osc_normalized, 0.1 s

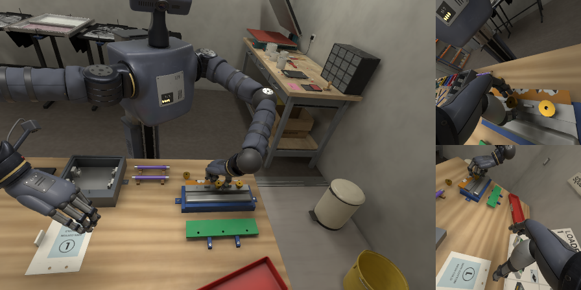R 330 -461 196, 0 0 -100, 80 60 0, 96, tips 15 -12 123, 21 106 124, 4 106 125, -13 107 122, -28 104 102. L 432 -35 70, 0 -1 -100, 100 -9 0, 34, tips 15 -22 124, 24 -71 125, 6 -71 125, -10 -40 66, -21 -39 59. Base. Camera 733 -495 670, -46 64 -61, 74 66 13

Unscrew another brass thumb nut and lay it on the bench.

[0.000, 0.000, 0.000, 0.000, 0.000, 0.000, -1.00, 0.000, 0.000, 0.000, 0.000, 0.000, 0.000, 0.000, 0.000, 0.000, 0.000, 0.000, 0.000, 0.000, 0.000, 0.000, 0.001, 0.004, -0.005, -0.003, 0.003, -0.320, 0.29, 0.000, 0.000, 0.000, 0.000, 0.000, 0.000, 0.000, 0.000, 0.000, 0.000, 0.000, 0.000, 0.000, 0.000, 0.000, 0.000, 0.000, 0.000]
